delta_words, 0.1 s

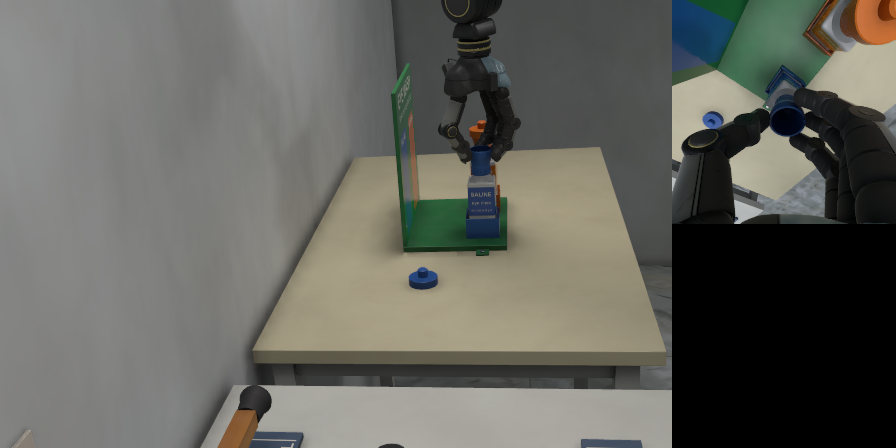R 219 482 1567, 0 100 0, 92 0 38, 38, tips 0 -28 175, 30 19 176, 0 34 179, -30 19 176. Base. Camera 1465, -4 36 93, 99 10 0

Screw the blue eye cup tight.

R down 2 away 1 cw 24 close 14t500511496i500500500m500485497r500500500 B500500500
